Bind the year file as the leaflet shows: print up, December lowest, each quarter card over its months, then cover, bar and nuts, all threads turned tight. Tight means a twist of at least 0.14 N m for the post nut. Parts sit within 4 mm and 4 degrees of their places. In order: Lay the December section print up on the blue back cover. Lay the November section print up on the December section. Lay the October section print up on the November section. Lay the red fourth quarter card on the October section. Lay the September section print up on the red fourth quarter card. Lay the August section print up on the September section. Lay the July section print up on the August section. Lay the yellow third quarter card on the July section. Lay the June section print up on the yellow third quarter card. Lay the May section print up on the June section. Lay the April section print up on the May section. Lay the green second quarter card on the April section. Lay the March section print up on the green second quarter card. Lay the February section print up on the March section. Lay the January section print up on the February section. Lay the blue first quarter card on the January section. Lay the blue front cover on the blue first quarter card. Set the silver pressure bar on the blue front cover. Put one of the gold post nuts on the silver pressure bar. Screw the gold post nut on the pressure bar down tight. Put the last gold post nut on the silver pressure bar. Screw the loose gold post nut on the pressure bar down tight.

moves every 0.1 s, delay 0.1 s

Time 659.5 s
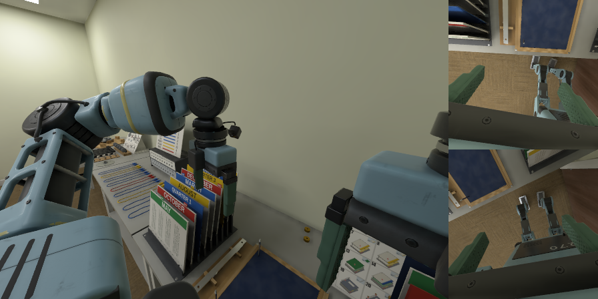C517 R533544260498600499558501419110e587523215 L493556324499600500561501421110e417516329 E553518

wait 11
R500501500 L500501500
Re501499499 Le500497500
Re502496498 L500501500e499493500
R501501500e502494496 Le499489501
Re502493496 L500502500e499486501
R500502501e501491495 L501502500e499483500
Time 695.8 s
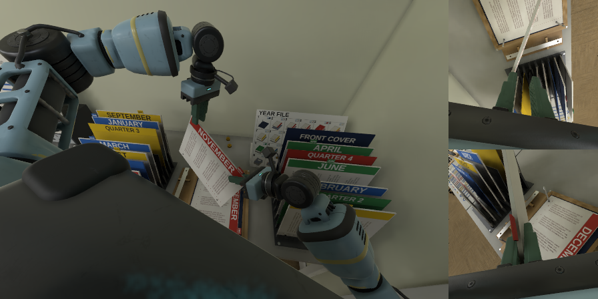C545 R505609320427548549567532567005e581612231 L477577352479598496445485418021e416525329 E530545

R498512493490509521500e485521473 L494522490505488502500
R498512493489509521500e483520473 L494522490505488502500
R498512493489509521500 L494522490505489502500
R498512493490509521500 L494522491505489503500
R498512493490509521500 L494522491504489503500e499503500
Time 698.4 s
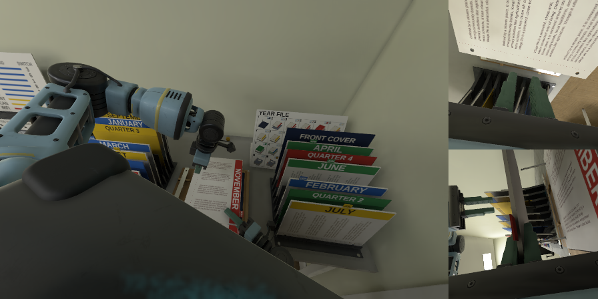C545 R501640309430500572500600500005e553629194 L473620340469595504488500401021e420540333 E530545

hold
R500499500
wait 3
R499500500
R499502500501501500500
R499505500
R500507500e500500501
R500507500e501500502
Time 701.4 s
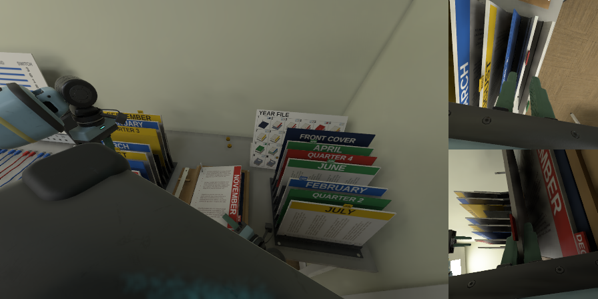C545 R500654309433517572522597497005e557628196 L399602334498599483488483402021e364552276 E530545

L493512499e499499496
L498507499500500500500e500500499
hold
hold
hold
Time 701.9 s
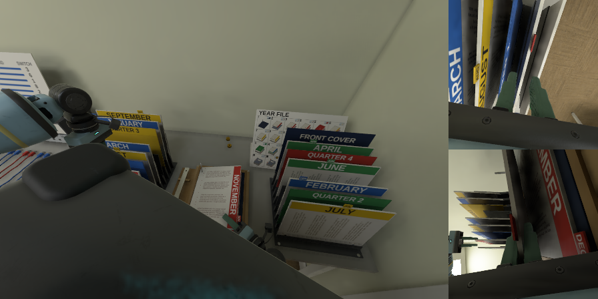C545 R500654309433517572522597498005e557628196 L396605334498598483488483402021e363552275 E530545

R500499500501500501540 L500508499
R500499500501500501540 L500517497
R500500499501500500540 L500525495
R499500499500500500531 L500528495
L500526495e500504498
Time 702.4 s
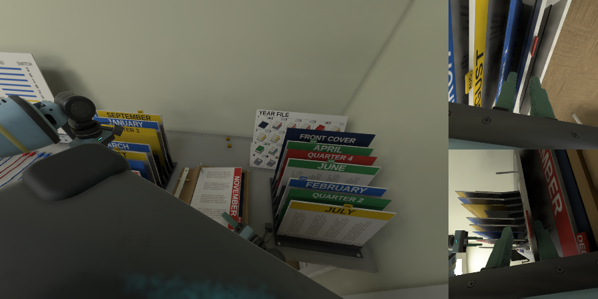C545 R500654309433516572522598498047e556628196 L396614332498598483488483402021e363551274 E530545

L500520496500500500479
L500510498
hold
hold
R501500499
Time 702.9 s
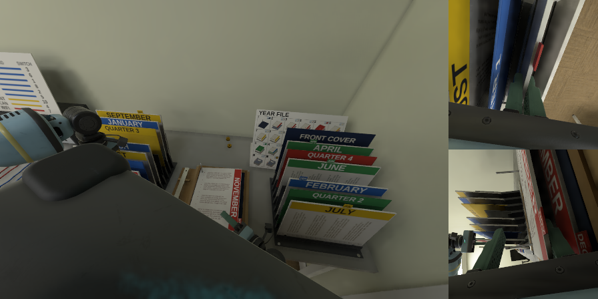C545 R500653308433516572522598498056e556628195 L395620331498598482488482402005e363552274 E530545

R502500493 L500493502
R504500485 L502485503
R505500478 L513476502
R507499473500500500495 L526471501
R507497473500500501500 L540469500
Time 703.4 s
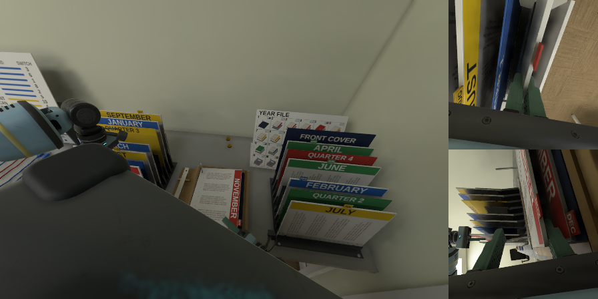C545 R502653300433516572522598498055e559628187 L401611332498598482488482402005e364551276 E530545

R507492475501500503475 L551469499
R506479482503500506500 L557472498
R507468490506499506500 L559476496
R509468500509499497500 L561483494
R510473509512500488500 L563489493
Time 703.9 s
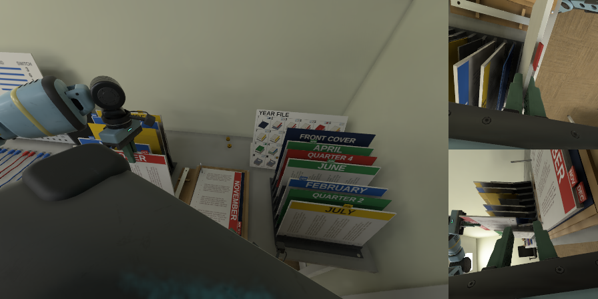C545 R506642292432508573518598506030e562627178 L431598331497598483489483402005e372546295 E530545

R511475513513500485500 L564494492500500499500
R511476513514499484500 L564498492e537485545
R512475513514499483500 L564500491e542484544
R512475513513500483500 L562499492500501500500e549485542
R512476512513500484500 L557500495501506502500e552485538
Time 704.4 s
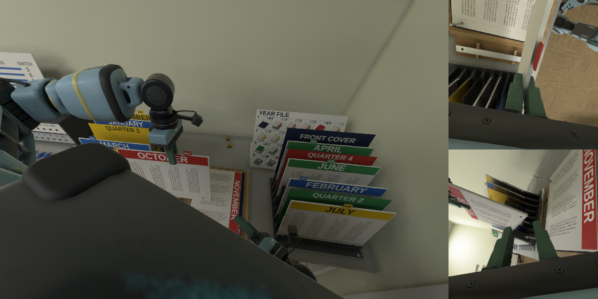C545 R512628299434510575546583530030e569627184 L466596327498599483488483402005e393539319 E530545

R511475512513499484500 L549497500502512504500
R510474512512497483500 L539495507504519506500
R509472513511495482500 L529495510504522509500
R508470513509494481500 L525494512505524510500
R507469512506492480500 L524493512505524510500
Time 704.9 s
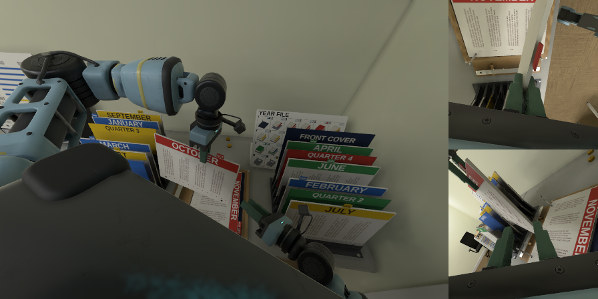C545 R517614306433515573567556549030e577625195 L486594331480598493458485411005e421533332 E530545

R505466512504489479500 L522493511505522509500
R504465512501487478500 L519495510504518507500
R503465511499486478500 L514496507503513505500
R502466510498485479500 L508497505502508504500
R499472510497487481500 L503498502501504502500
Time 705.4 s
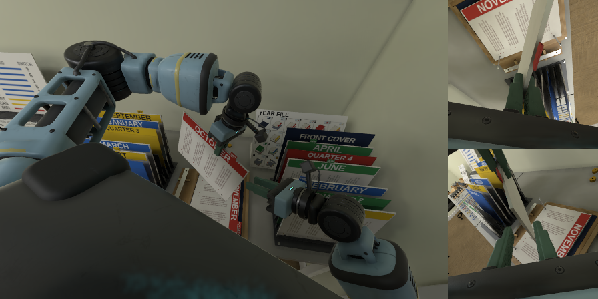C545 R519595312429542557569526567030e591611223 L494592335467594507435483426005e437530335 E530545

R496481511498490485500
R488496512499494491500 L500500500
R480510514
R477517515
R477516514
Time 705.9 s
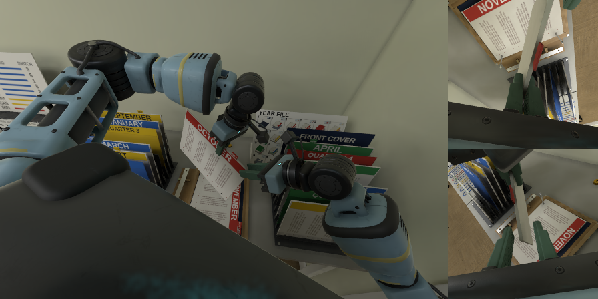C545 R512595319431554549566517574030e588604237 L495592336467594507434483427005e437530335 E530545

R481514512
R486511509500500500470
R492506505
hold
hold
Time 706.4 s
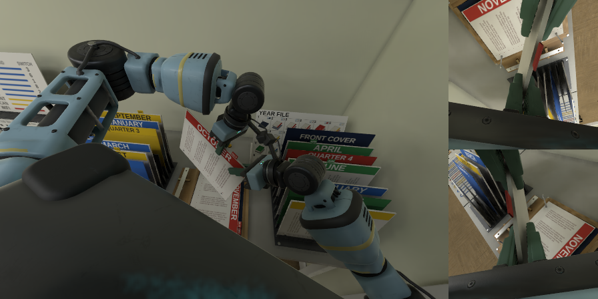C545 R505599323431554549566517574005e583605240 L495592336467594507435483426005e438530335 E530545

hold
hold
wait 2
L500500500500501500516
hold
hold
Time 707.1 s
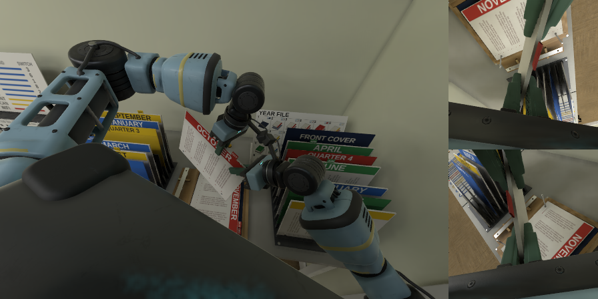C545 R505600323432555548566517573005e583605240 L495592336467594507435482426021e437530335 E530545

hold
R500501499 L501496499e502494499
R499506498 L504489499
R499511497 L507480498
R499514497 L509473498e509478495
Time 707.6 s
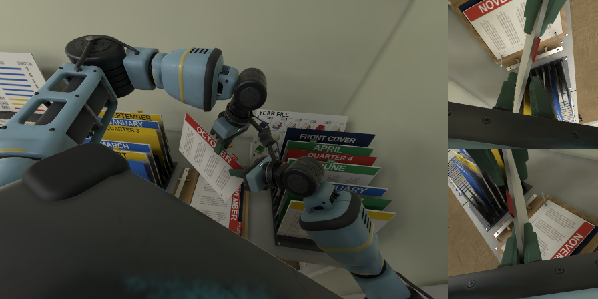C545 R505602323432555548566517573005e583606239 L496587335467594507434483427021e439527334 E530545

R499514497499502504500 L504477499501497500500e505476494
R499512495496504509500 L494488502502493500500
R498512494493506514500 L484502505503490499500
R497512493491507518500 L478510508503488499500
R497513493489509521500 L476515508503487499500
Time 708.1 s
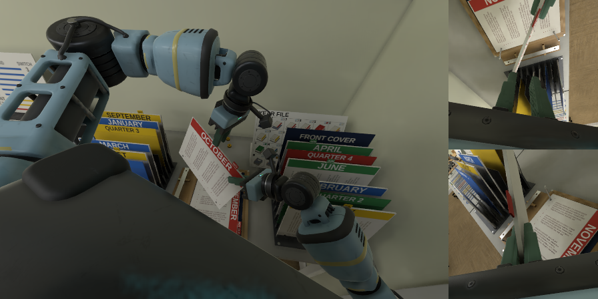C545 R504610320426546549566537565005e580613230 L492583337468594506445486418021e434522332 E530545

R498513492488510523500 L476516507504487499500
R498513492489510523500 L476516507504488499500
R498514491489510523500e480518469 L476516507503488499500e476507496
R498513492488510523500e478516470 L477517507503487498500e478507496
R499512492488510523500 L478518507504487498500
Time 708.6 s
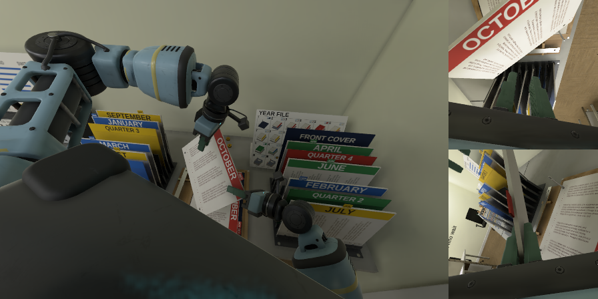C545 R503617316421525556552576540005e571623214 L479592341469595505466493406021e421527331 E530545

R499514492488510523500 L481522505503489499500
R499514493489509522500 L487526503502491499500
R499514493489509523500 L493529501502492499500
R499515493488510523500 L498531498502494499500
R498522492489509520500 L501531496501495500500
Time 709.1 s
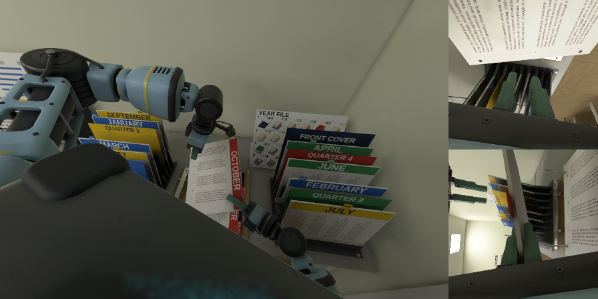C545 R503625312426506567519597512005e559628199 L472607342469595504483498402021e416534331 E530545

R496531492492507517500 L502531496501496500500
R495533493495505512500 L503529497501497499500
R496527496497503507500e492500495 L503523497501498499500
R497515498499501504500e501500500 L502514498
L501506499500499500500
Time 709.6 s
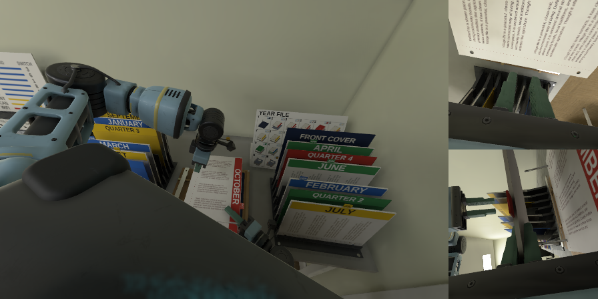C545 R501640309432499573500600501005e552629193 L474620340469595504488500401021e420540333 E530545

R500501499
R500499500501500500500 L500500500
hold
L500500500
hold
R499499500
R499500499501501500500
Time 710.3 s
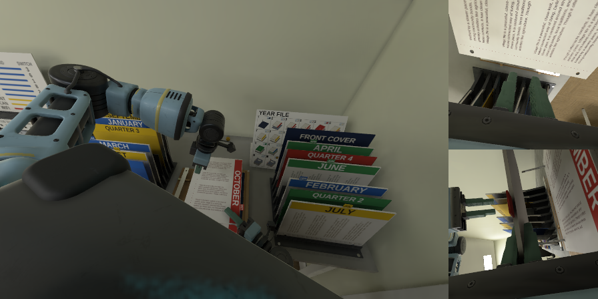C545 R501640309432500573500600500005e552629193 L473620340469595504488500401021e420541333 E530545

R499502499
R499504499501501501500e499500500
R499505500e500500501
R500506500
R500507500501500500500 L502499500500500498500
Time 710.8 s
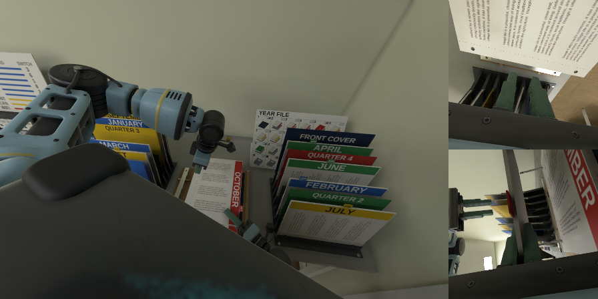C545 R501643309433499574499600500005e552629193 L473620340469595504488500401021e420541333 E530545

R500508500501500499500e501500502 L506497501499500496500
R500509500500500497500e503500502 L513495502498499493500
R500512500500500495500e499500501 L522493503497499488500
R499512500500500493500e498500501 L528491503497499485500
R499511500500500492500 L529490503496499483500
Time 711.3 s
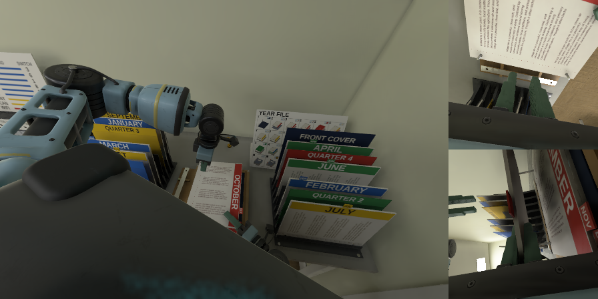C545 R501649309433506574508600499005e552629194 L482617341486599500489498401021e418540332 E530545

R499509500500500492500 L530489504496498483500
R498507500500500493500 L531489504496498483500
R499505500501500494500 L531489503496498482500
R499503500501499496500 L530488504496499482500
R499501500501500498500 L530488504496499483500
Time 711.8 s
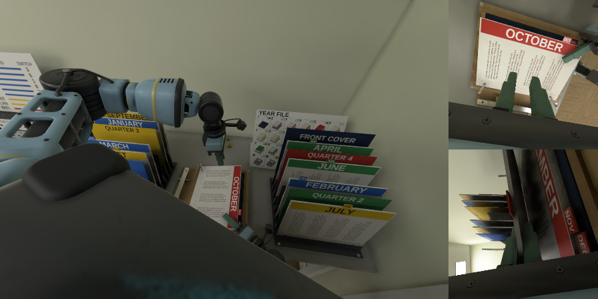C545 R500653309434515574520598498005e555629195 L499611344519598493491494401021e416543331 E530545

L531487504496498483500
L531488503496498482500e500504500
L531487504496499482500
L530486504496499483500
L530486504496498482500
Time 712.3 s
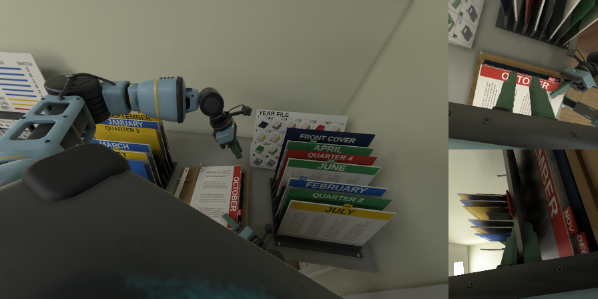C545 R500653309435515574521598498005e555629195 L516604347549586487492490401021e417546332 E530545

L530486504496498482500
L529487504496498482500
L530489504496499482500
L530492503496499483500
L531496503496498483500e511519501
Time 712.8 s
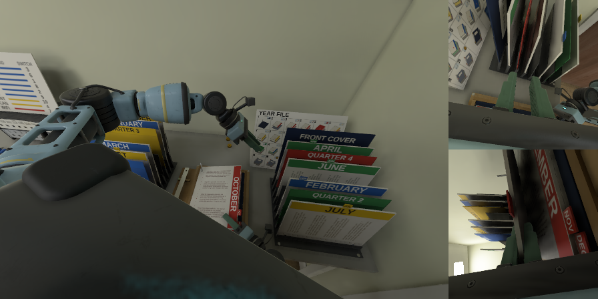C545 R500653309435515574520598498005e555629195 L532598349574565484490486401021e420554332 E530545

L531500503496498482500e512524500
L530505502496498482500
L529508502496498483500
L525508502497498486500
L518506501498499490500
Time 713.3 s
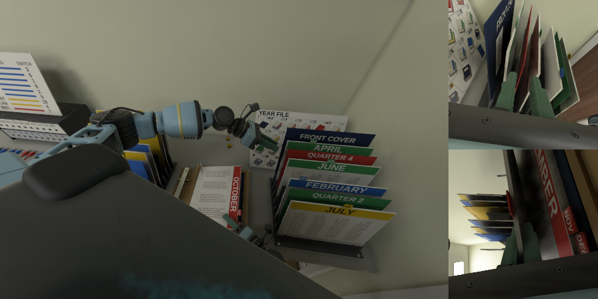C545 R500653309435515574520598498005e554629195 L548601350591539483489483402021e428570331 E530545

L509503500499499494500
L503502500
hold
hold
hold
R500499500501500500540 L506502497
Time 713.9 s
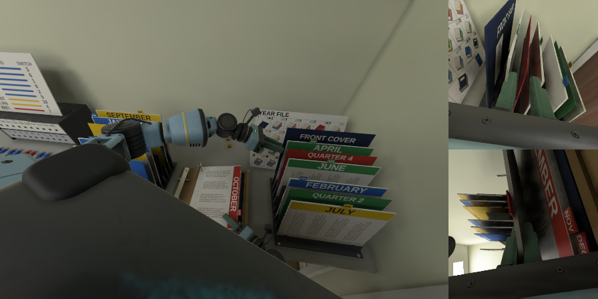C545 R500653309435515574521598498005e555629195 L551602350593534483489483402021e430575330 E530545

R500499500501500500540 L513504495
R500500500501500500535 L521506494
L525508494
L528510494e526503500
L527510494e526503499
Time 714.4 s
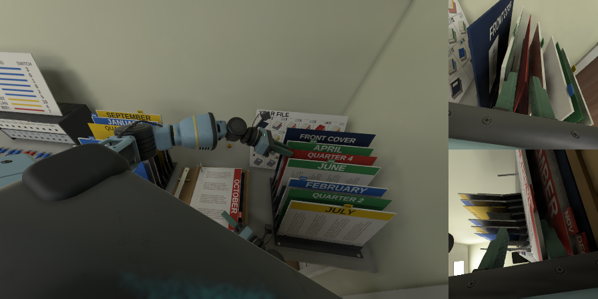C545 R500653309435515574520598499046e554629195 L562606348593534483489483402021e440577330 E530545

L522507495e522504498
L515507497500500500479e516504498
L508503499
hold
hold
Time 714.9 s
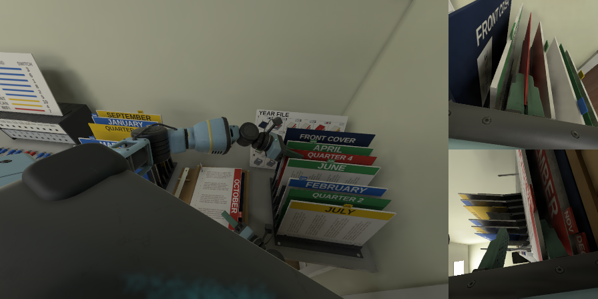C545 R500654309435514574520598499046e554629195 L569609346593534483488483402001e448578329 E530545

R501500499 L500499501
R502499493 L500493502
R504499485 L497486503500500500500
R505500478 L485481505
R506500474500500500497 L471480507
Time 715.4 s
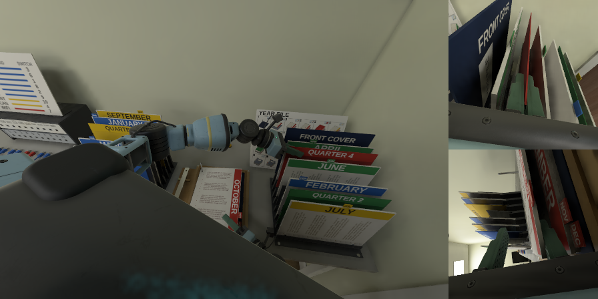C545 R501653304435515574520598499046e556629189 L567604348593534483489483402001e445575331 E530545

R506497472500499501500 L456482509
R506491474500499503484 L445485510e449490498
R506479481502499505500 L440488510e446490494
R506468490505499505500 L439491509e448492489
R508467501509499497500 L439495509
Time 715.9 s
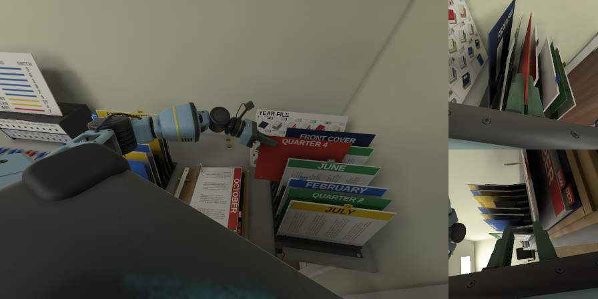C545 R505645292433508574515599502030e560628178 L538596352593534483489482402001e419570329 E530545

R510473509512499488500 L440497509
R511475513512499484500 L439500508500500500500
R512475513512499483500 L438500508e458489479
R511475512513499483500 L439501508e462485479
R511476512513499483500 L441500508501501500500e468485481
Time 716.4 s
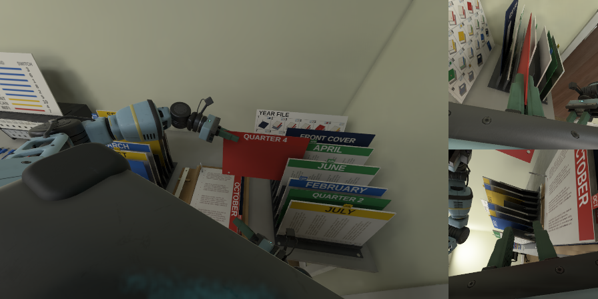C545 R511631298434510574541588524030e568627183 L504596357593534483489483402001e395565318 E530545

R511476513513499483500 L449497506502507503500
R511475513512499483500 L458491503502513505500
R511473513511498482500 L470486501504519507500
R510473512510496482500 L477484500505522509500
R509471512509493481500 L481483500505524510500
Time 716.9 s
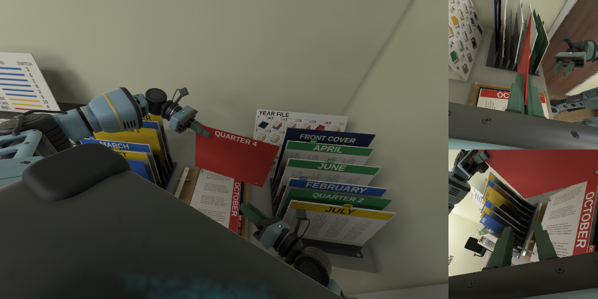C545 R517617305435515575565562544030e574626192 L483590357581545462465485407001e393560317 E530545

R508469512507491480500 L481483500504524510500
R506466512504489480500 L483485500504521509500
R504465512502486479500 L485487501504518507500
R502465511500485479500 L489490501503513505500
R502467510498485479500 L494494500501508503500
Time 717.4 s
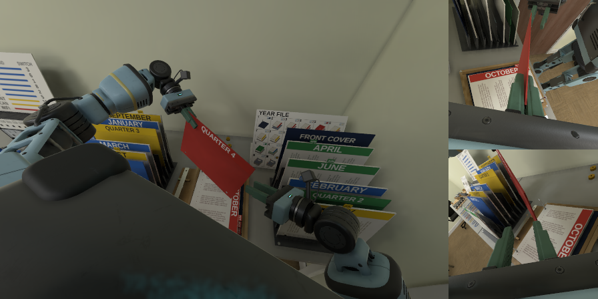C545 R519598311430537561571531563030e589616217 L474582357556558441437483424001e403557325 E530545

R499472510498487482500 L498498500500504502500
R495481511498489485500 L499499500
R487496512499493491500
R480510514
R477517515
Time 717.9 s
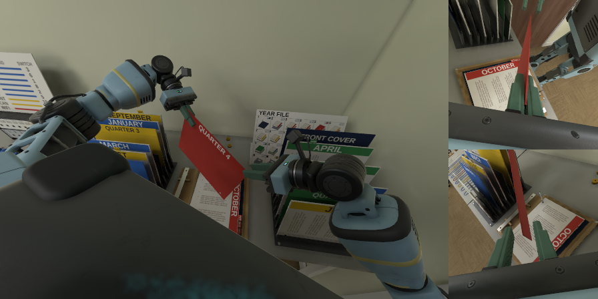C545 R514593318431554548565517574030e590603237 L473581357553559439435482426001e405557326 E530545

R477517514
R481514512
R486510509500501500470
R493506505
R498502501
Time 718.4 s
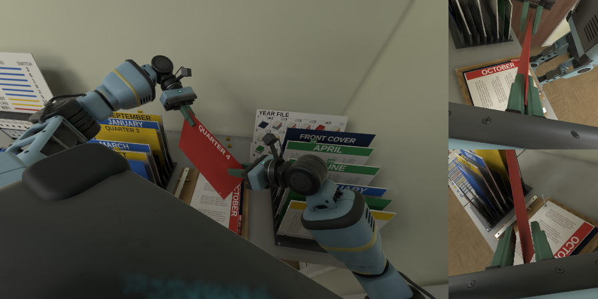C545 R505599323431554549566517573010e583605240 L473581357553559439435482426001e405557326 E530545

hold
hold
hold
R500500500 L500500500500500500519
hold
hold
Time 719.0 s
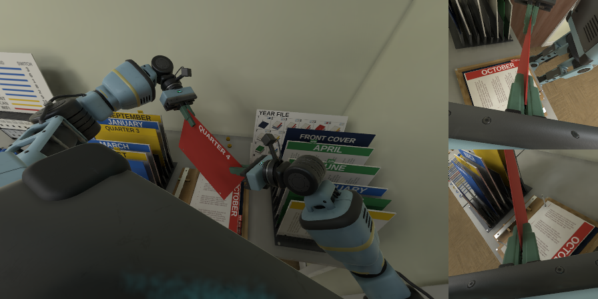C545 R505599323431554549566517573002e583605240 L473581357553559439435482426014e405557326 E530545

hold
R500502500 L498498503
R500506499 L494494508
R499511498 L489488513
R499513497 L485482518e509489506
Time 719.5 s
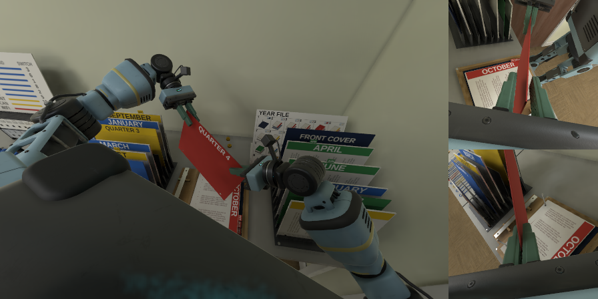C545 R505601323431554549566517573002e583606239 L472580359553559439435482426020e406556327 E530545

R499512497500500502500 L484481520e511487507
R499510497498501504500 L486484517e511488506
R499508497497502505500 L488487514500500501500e510484506
R499507497496504508500 L492493507504499505500e498481500
R498511494493506514500 L499506496508496512500e484487493
